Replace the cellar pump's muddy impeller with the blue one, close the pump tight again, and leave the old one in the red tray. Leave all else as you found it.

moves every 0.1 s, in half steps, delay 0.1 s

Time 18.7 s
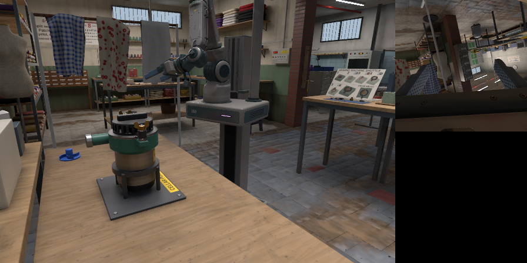C515 R449515532414538534458486410110e504417557

hold
B500500503
B500500510
B500500521
B500500533
R501500498 B500500544
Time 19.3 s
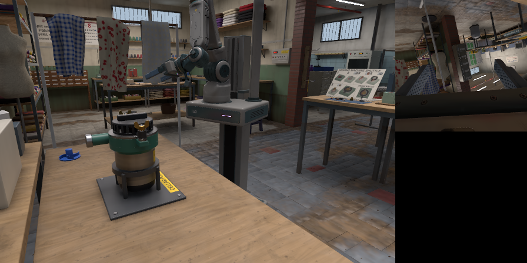C515 R451515529413538531461486409110e505417556

B500500553
B500500561
B500500567
B500500574
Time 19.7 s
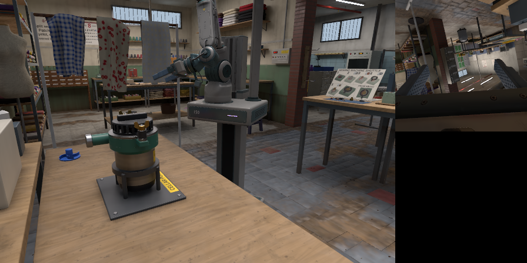C515 R460515519410538520473486405110e509417553

B500500580
R501500498 B500500584
B500500586
B500500587
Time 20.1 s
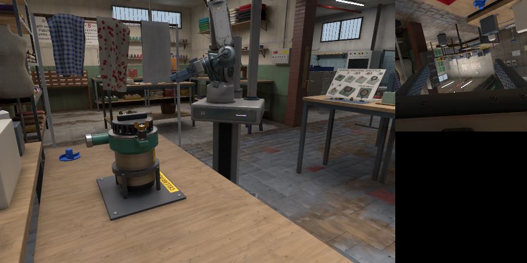C515 R477515505408538500494486401110e518417548

B500500588
B500500586
B500500583
B500500577
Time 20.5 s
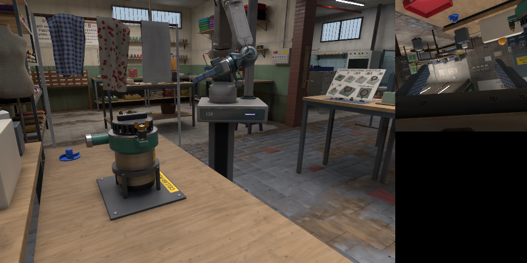C515 R502515493411538475521486403110e531417545

B500500572
R499500502 B500500564
B500500557
B500500547
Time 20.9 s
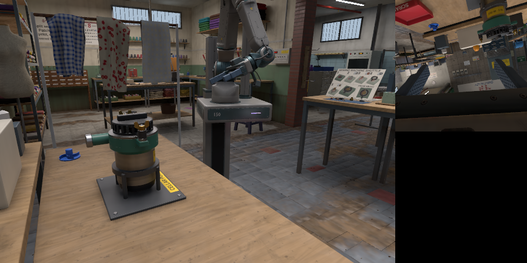C515 R520515489417538460538486409110e538417546

B500500537
B500500527
R498500499 B500500516
R497500500 B502500506
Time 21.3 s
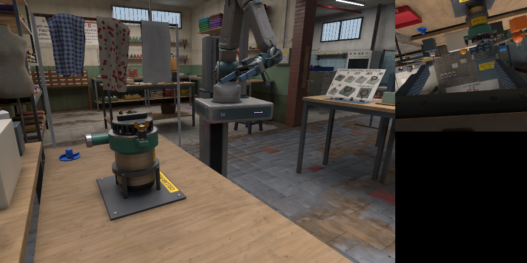C515 R531515488422538450548486413110e543417547

B511500500
R498500499 B525500499
B541500499
B553500499
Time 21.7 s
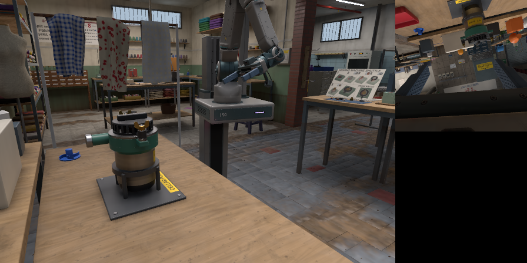C515 R533515485423538449549485414110e544417543

B561500499
B562500500
B558500500
B548500500
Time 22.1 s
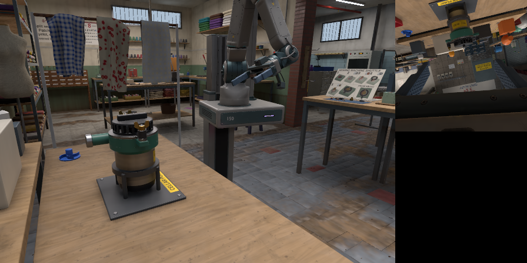C515 R539515462423538450549486414110e551417521

B535500500
B519500500
hold
hold
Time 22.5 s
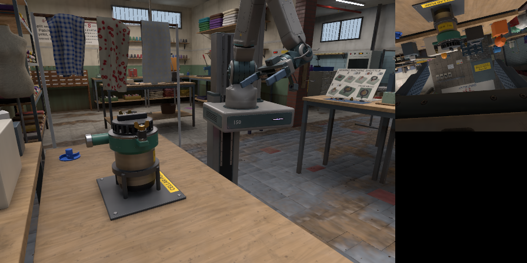C515 R544515446422538450549486414110e555417506

hold
hold
hold
hold
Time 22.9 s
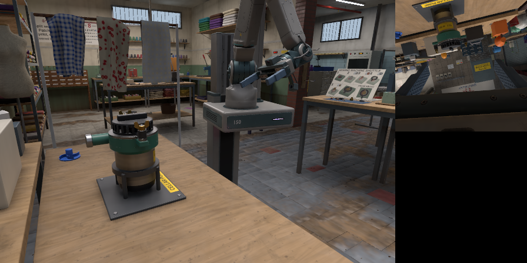C515 R544515447423538450549486414110e555417506

R486500491493504489460
R470502480486510476460
R441504465474522459465
R423508453466532444500
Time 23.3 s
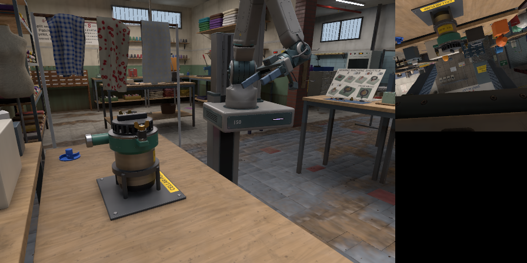C515 R541515445424542450545478413070e554416509

R409508441462542433500
R403508439461548430500
R401508438463554431500
R403508439467560432500
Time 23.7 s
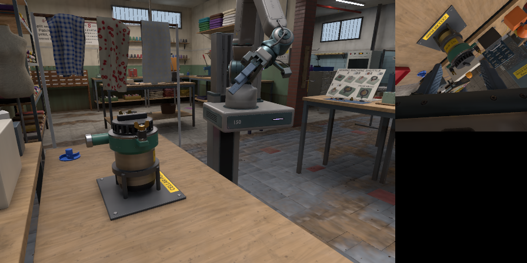C515 R524517434434562458504446416064e548414515

R403508439470564435500
R403506439474566437500
R404506440477570443500
R405506439481574444500e419532442
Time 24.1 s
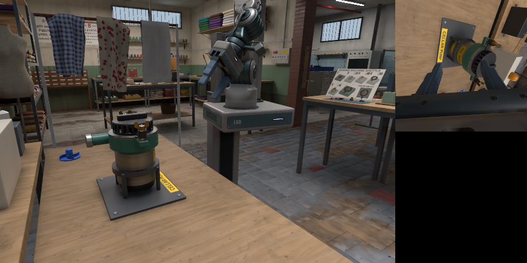C515 R505519422451581469444443440064e540416509

R407508440487578446500e408544436
R406506442490580448500e406554432
R410506440497580453500e411566425
R410504440500582456500
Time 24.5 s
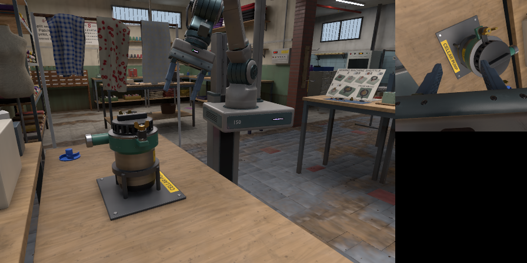C515 R485520409471594482406469488064e522425496

R413504442505580463500
R419502447508574468500
R440498457509558476500
R457498470505540484500
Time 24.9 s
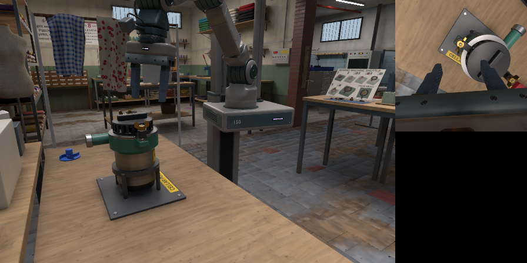C515 R468521398493600496409495541064e507443479

R477498484503522493500
hold
hold
hold
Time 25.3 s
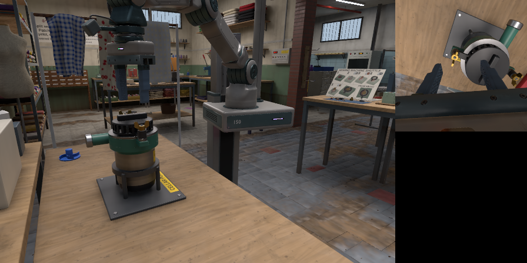C515 R462521394501600501418500558064e502454471

hold
hold
R506512499499500502466
R513528497
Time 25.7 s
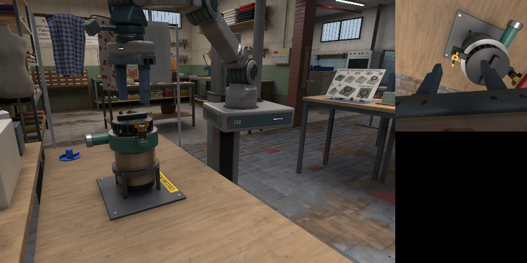C515 R462521394500600500418500557047e502453472

R518548497
R519558495
R514556499
R507546498
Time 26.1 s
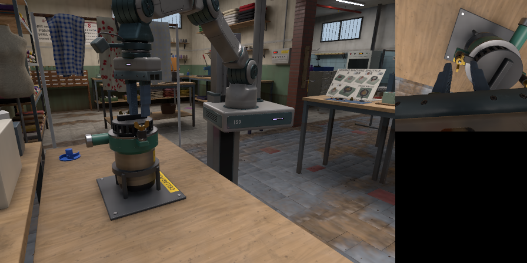C515 R466530393500600500418500557030e503454471

R500534500
R500524500
R499512502
R500504500
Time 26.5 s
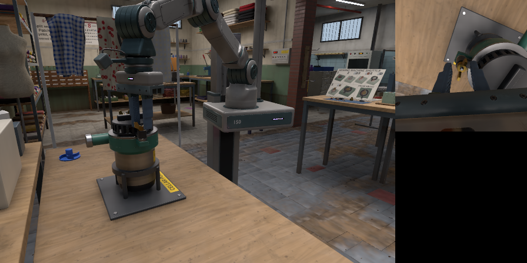C515 R466537393500600500418500557030e502455470

hold
R500500500500500500470
hold
hold
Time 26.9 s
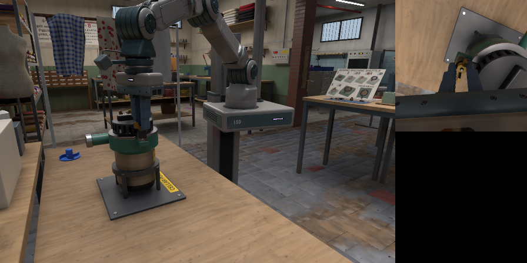C515 R466537393500600500418500558014e502455470

hold
R500500500500494500500
R500500500500472500500
R500500500500444500500
R500500500501418498500
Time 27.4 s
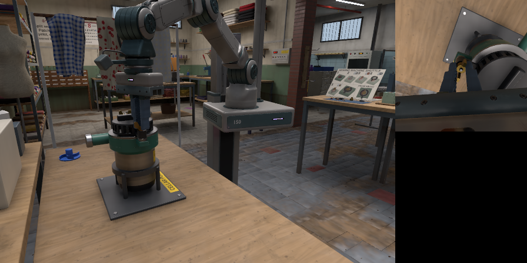C515 R466537393500600500414500552014e502455470

R500500500501402498500e477510512
R500500500501400498500
R500500500500408500500
R500500500500432500500
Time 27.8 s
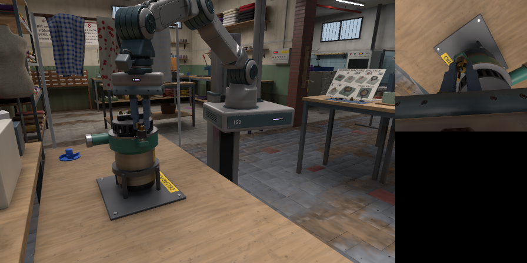C515 R466537393500600500400500492014e498457472

R500500500500456500516
R500500500500480500500
hold
hold
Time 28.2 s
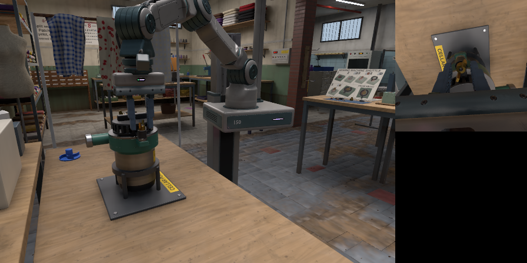C515 R466537393500600500409500458030e496457473

hold
R500490500
R500478500
R502466501
R499462502
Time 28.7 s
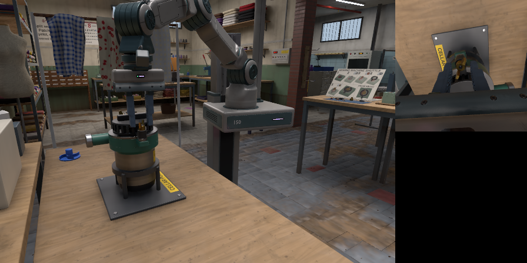C515 R466534393500600499409500458030e497457473

R481474498
R465488495
R470502496
hold
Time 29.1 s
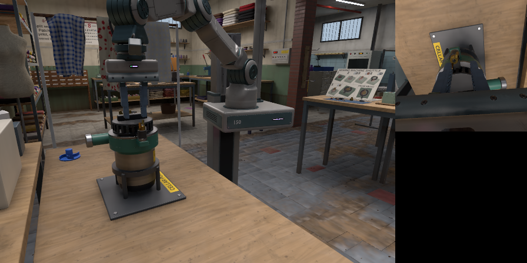C515 R462530392500600500409500458030e496458473

R499498502
R500498500502500501470
hold
hold
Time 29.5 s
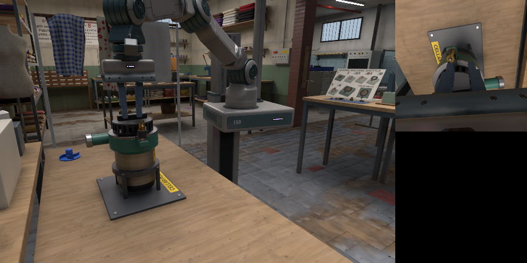C515 R461530392500600500409500458000e496459472

hold
R500502500
R500514500
R500526500
R500522500
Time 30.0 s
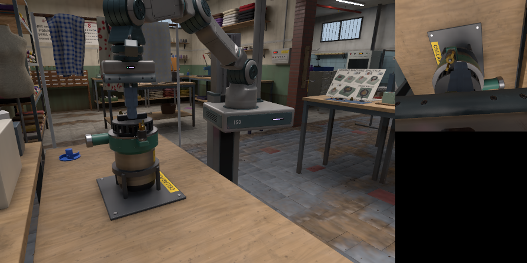C515 R461531392500600500409500458000e496460472

hold
R502500501
hold
hold
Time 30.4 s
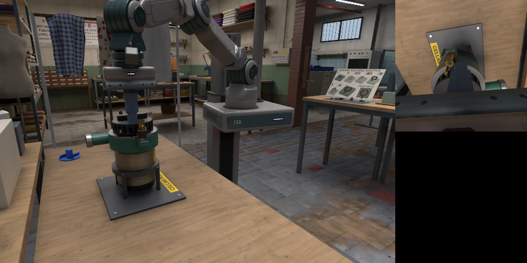C515 R461534392500600500409500458000e496460472

R507500485498498499500
R515500471500496500500
R534500471500496500500
R548500485
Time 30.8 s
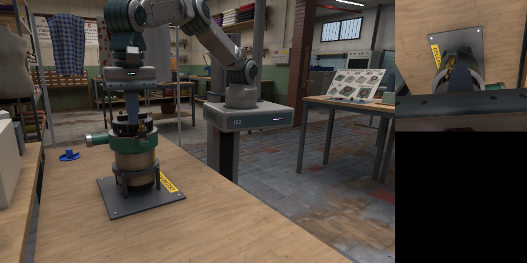C515 R462534390500600500410500457000e496462470

R551498513499498502500e510458523
R541498536500496500500e504446539
R511500553e495450547
R484500554500498500500
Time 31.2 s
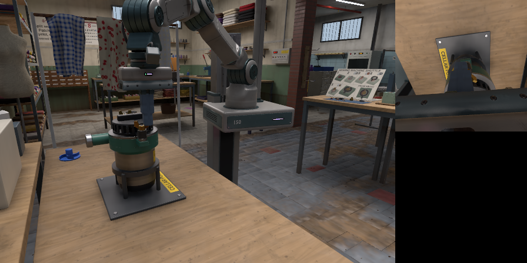C515 R472534392500600500411500454000e498453475

R457500537500498500500
R445500514500496500500
R448500481501496498500
R464500458
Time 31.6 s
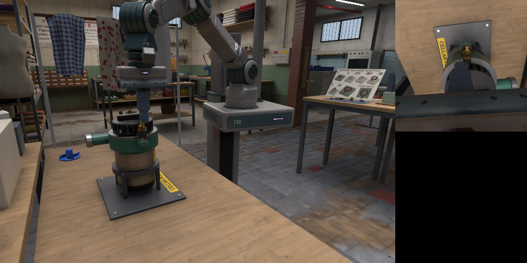C515 R465534398500600499412499453000e496453478

R494500444500496500500
R523500446
R545500467499496502500
R555500493
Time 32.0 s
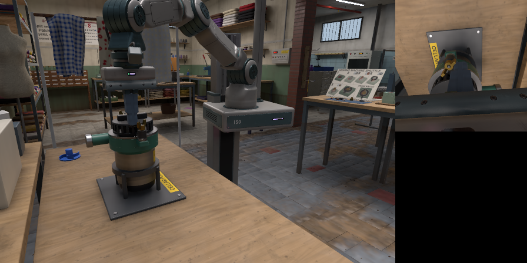C515 R462534389500600500413500451000e496463470

R548500526500498500500
R532498546500498500500
R502500555500496500500
R475498550
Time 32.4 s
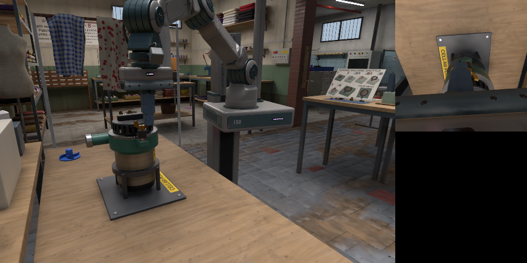C515 R471534392499600500414499449000e499455473

R453500529501498498500
R443500503501498498500
R453502472500496500500
R472500452500496500500
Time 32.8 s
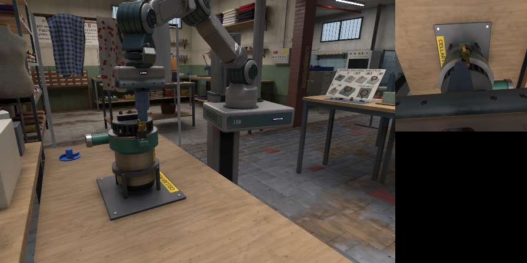C515 R463534397500600500415500447000e495456476

R506500445500496500500
R532500451
R550500476499498502500
R556500504499496502500e513464516
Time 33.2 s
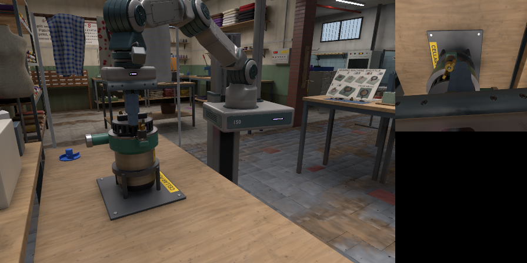C515 R463534388500600500416500445000e496463469

R542498534
R522498552500498500500
R490498554501498498500
R465500544501496498500
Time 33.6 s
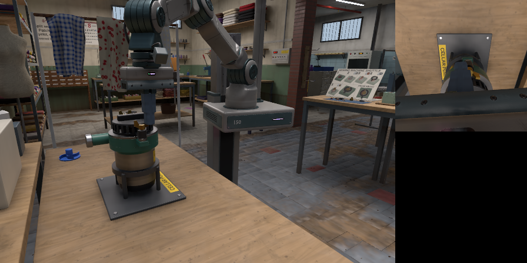C515 R471534393499600500417499444000e498454475

R446502518
R446502490500496500500
R463500463
R484500446500496500500
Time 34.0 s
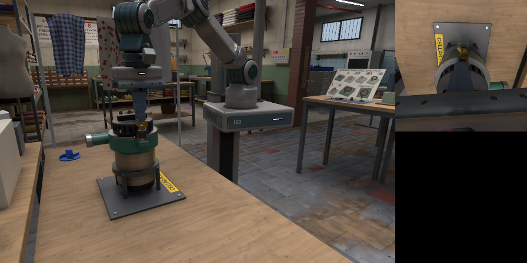C515 R463534397500600500419500442000e494455477

R514500447
R538500459499496502500
R554500487
R554498516500498500500
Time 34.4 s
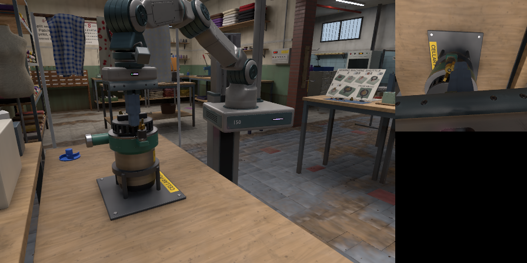C515 R464534388500600500420500440000e496463469

R536498542500498500500
R512500556500496500500
R478500552
R457500537501498498500
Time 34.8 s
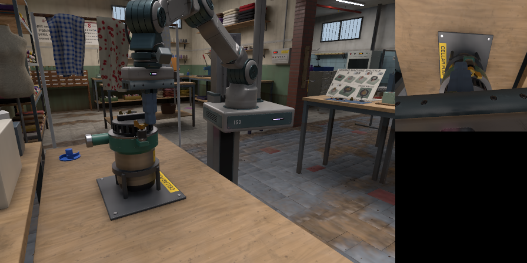C515 R471534396500600500422499438000e497452477

R445500507501498498500
R450500480500496500500
R470500455
R494500444500496500500
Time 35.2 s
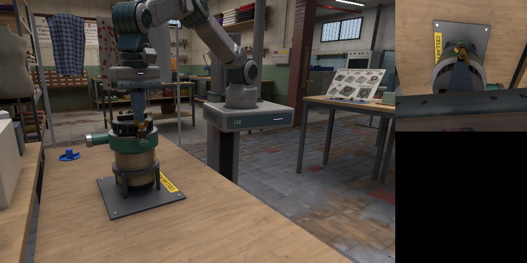C515 R462534397500600500423500437000e494456476

R525500450
R545500470502496501500e515508484
R553500502
R547500525499498502500
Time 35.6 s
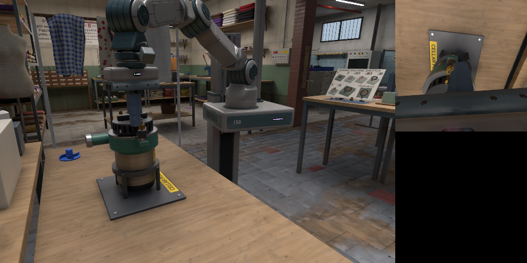C515 R465534388500600500424500435000e496463469

R525498533497498500500
R507496529498496499500
R500484513
R497472500
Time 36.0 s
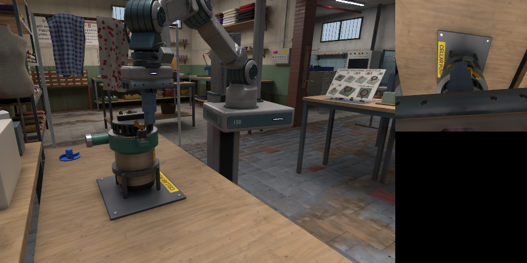C515 R471533393500600499426499433000e497455475

R490474497
R479488501500500500540
R473498501500500500540
R479500501500500500533
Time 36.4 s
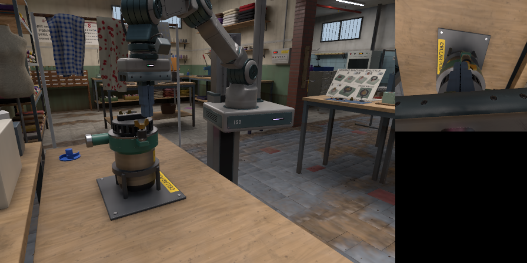C515 R468529393500600499426500433030e496455475

R489500501
hold
R500498500
hold
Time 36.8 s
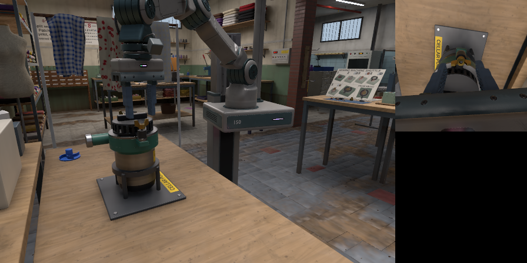C515 R466529393500600499426500433048e496456475

hold
hold
R500510500500506500500
R499520502502510501500
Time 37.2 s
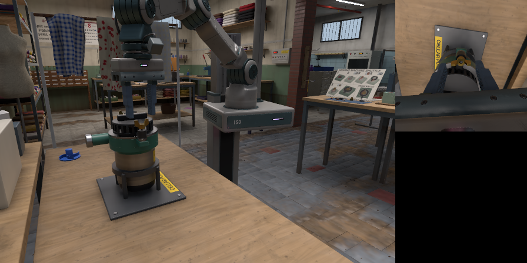C515 R466529393500600499426500433048e496456475

R499526502502508501500
R500524500500504500500
hold
R500506500
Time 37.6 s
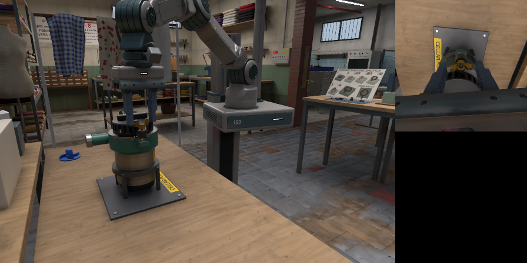C515 R466534393500600500423500437048e496457474

hold
R500500500500500500460
R500500500500500500460
R500500500500500500465
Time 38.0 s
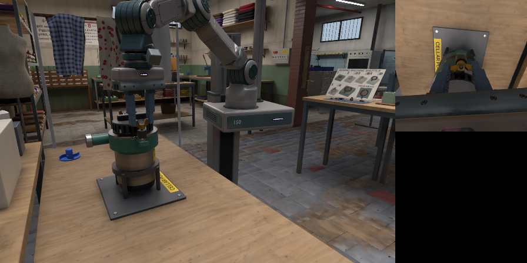C515 R466534393500600500422500437035e495457474

hold
R500492500
R500480500
R500470500
R502468501
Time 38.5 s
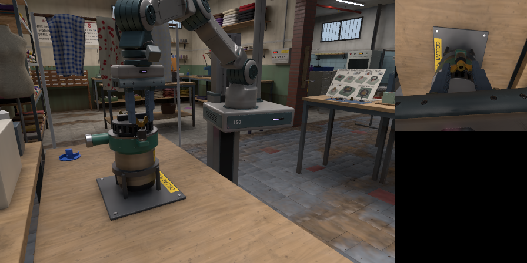C515 R466532393500600500422500437035e496457474

R502474501
hold
hold
hold
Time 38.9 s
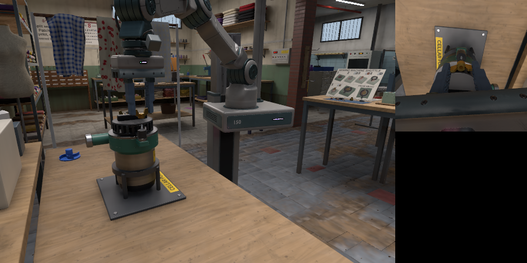C515 R466528393500600500423500437035e497455475

R514504509500502500500
R532506521500506500500
R561512536500512500500
R583520550500518500500
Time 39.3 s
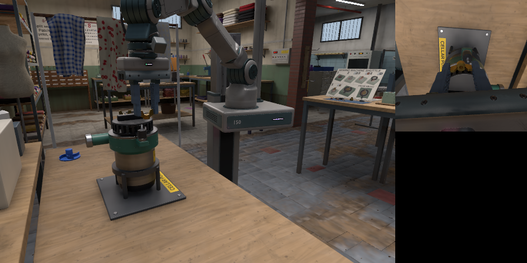C515 R472529397500600500420500440035e499449478

R595534554500520500500
R589550552500520500500e529456528
R573576541501520498500
R556598533501522498500
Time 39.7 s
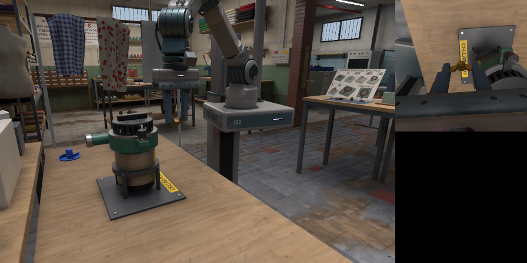C515 R490539407499600500412499452035e505440484

R547614525500522500500
R541620523500522500500
R538620523500520500500
R536618522500520500500
